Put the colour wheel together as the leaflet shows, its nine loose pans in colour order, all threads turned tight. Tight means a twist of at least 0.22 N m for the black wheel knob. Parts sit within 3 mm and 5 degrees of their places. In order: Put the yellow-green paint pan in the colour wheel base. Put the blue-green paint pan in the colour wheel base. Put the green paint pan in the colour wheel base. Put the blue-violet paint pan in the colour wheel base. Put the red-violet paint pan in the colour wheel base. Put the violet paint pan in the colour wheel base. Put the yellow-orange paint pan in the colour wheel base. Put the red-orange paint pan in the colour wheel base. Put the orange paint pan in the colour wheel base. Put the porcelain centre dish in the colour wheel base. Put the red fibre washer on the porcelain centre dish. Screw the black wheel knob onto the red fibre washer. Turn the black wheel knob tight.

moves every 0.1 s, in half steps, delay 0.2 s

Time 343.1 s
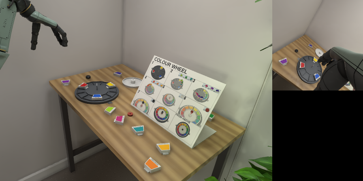C528 R398573495500600500575499566115t519487648i527625649m505626650r484626645e359585424

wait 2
Ri501500500m501500500r500488501
Ri502500500m502500500r500451492
Ri503500500m502500500r502430465
Rm502500500r503441438
Rr504473445
Rr501494470
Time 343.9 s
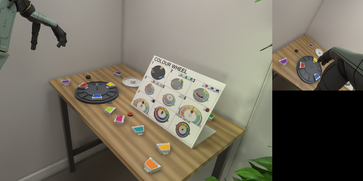C528 R398573495500600500575499566115t519487648i529625649m507626650r483576635e359585424

Rr500500491
Ri500499500
R511512491502506500500t500504501i500494501m500496500
R529534480504516498500t500507501i500491501m500493500
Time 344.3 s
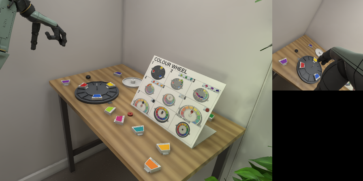C528 R398573495500600500575499566115t519487647i530625649m508626650r487548581e359585424

R542550469504522496500t500510501i500489500m500490500
R547558463502526496500t500510500i500489500m500489500
R551564458502532498500t500510500i500490500m500489500
R555568452502536498500t500510500i500490500m500489500
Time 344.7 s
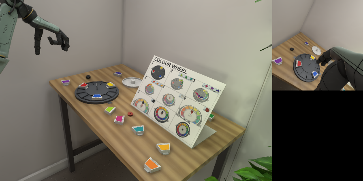C528 R405581490502600503583497556100t520496649i530613650m508617650r487549580e359592417

R555566450500536498500t500511500i500490500m500489500
R551560450498534500500t500510500i500496500m500495500
R547554453498532500500t500504500i500497500m500495500
R541548457498530500500t500503500m500496500
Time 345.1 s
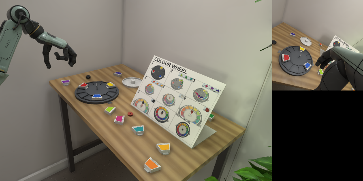C528 R415593481504600503594496535077t520507649i530602650m508604650r487549580e359598410

R526532470498522500500t500505500i500496500r500500499
R511512487t499500500i501499500m500499500r500499500
Rt500503500i500498500m500498500
R500500500500500500500t500499500i500501500m501500500
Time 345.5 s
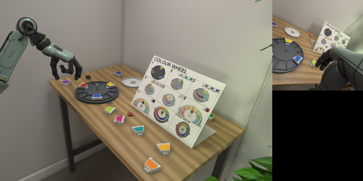C528 R424604472503600501599497514064t520515649i530598650m508599650r487549579e360602405

hold
R500500500m500501500r500501500 B504500500
B515500500
B528500500
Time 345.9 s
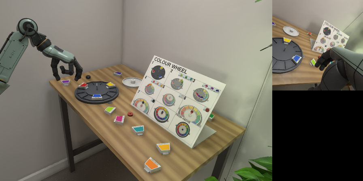C528 R425604472503600501599497513065t519514649i530598650m509599650r487548580e360602405

B539500500
B547500499
B551500499
B549500500
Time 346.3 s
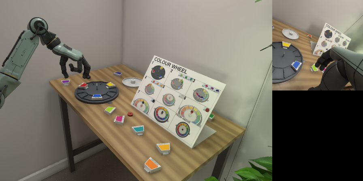C528 R437604482503600501599497513065t519514649i530598650m508599650r487549580e372602415

B542500500
B532500499
B520500500
hold
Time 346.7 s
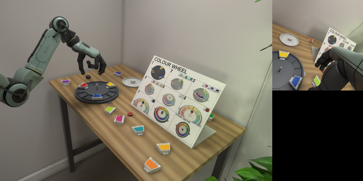C528 R452604495503600501599497513065t519514649i530598650m508599650r487549580e386601428

hold
hold
hold
hold
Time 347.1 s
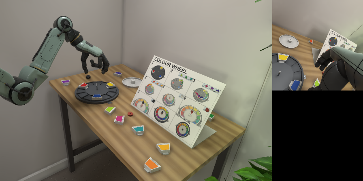C528 R452604496503600501599497513065t519514649i530598650m508599650r487549580e388601429

hold
hold
hold
R517518481500512500500
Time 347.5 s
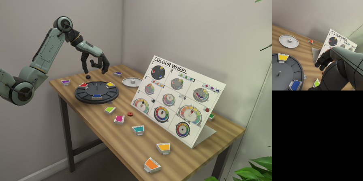C528 R452604496503600501599497513065t519514649i530598650m508599650r487549580e387602429

R535538463500526502500
R547552455500534502500
R551554450500538502500
R554560442498540502500
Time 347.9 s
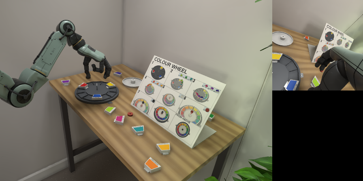C528 R459611489502600501600498497065t519514649i530598650m508599650r487549580e389603426

R556564440498540500500
R550560446500536500500
R539552459500528500500
R524542474500518500500
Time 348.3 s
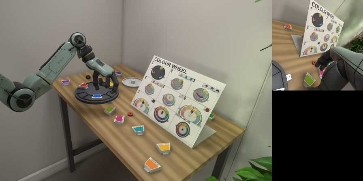C528 R470624477501600500595499468065t519514649i530598650m508599650r487549580e392604421

R509532489500508498500
R502518496
hold
R500500500500500500500
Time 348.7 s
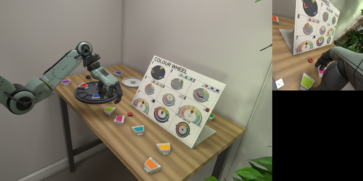C528 R474632473501600500592499460065t519514649i530598650m508599650r487549580e392605419

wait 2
R502504500
R502512502
R502520502
R502526502
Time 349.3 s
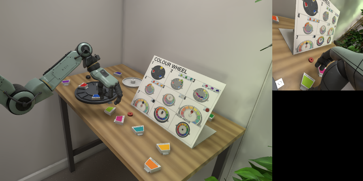C528 R474632473501600500592499460065t519514649i530598650m508599650r487549580e392605419

R502532500
R500536500
R500536500
R500532500
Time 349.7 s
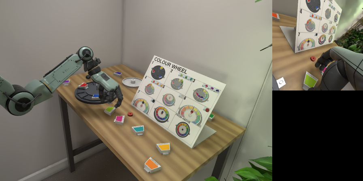C528 R474639473501600500592499460065t519514649i530598650m508599650r487549580e391606418

R500530500
R500526500
R498520500
R498514500
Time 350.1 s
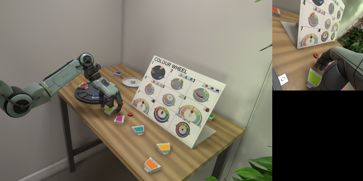C528 R474646474501600500592499460065t519514649i530598650m508599650r487549580e391607417

R500506500
hold
hold
R500504500498500500500
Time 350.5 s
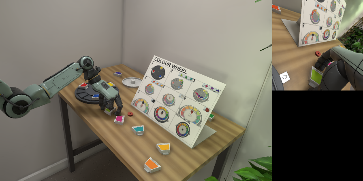C528 R474648474501600500592499460065t519514649i530598650m508599650r487549580e390607417

R500508500
hold
hold
R500500498t500504500i500497500m500496500
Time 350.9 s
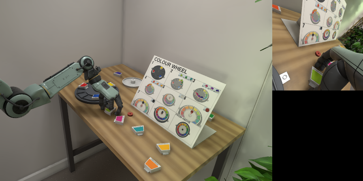C528 R474648474501600500592499460066t519514649i530598650m508599650r487549580e391607417

R500492498t500507500i500493500m500493500
R500492500t500510500i500490500m500490500
Rt500511500i500489500m500489500
Rt500510500i500489500m500489500
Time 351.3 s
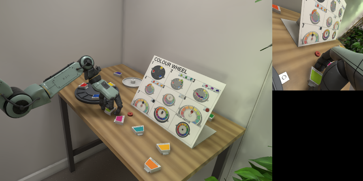C528 R474647473501600499592499460056t519518649i530593650m508594650r487549580e391607417

R500498500t500510500m500489500
Rt500508500i500494500m500495500
Rt500502499i500498499m500499499
Rt501508498i500496499m500497498r500500497
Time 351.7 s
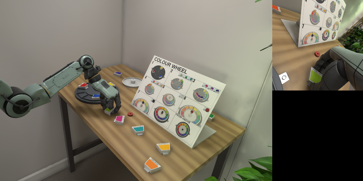C528 R474647474501600499592499460036t519527649i531583650m508582651r487549580e391607417

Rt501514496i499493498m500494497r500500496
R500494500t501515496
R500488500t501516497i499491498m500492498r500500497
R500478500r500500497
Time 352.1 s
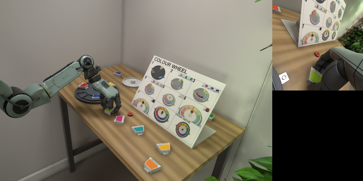C528 R474647473501600499592499460035t520528649i531582650m508583650r487549577e391607417

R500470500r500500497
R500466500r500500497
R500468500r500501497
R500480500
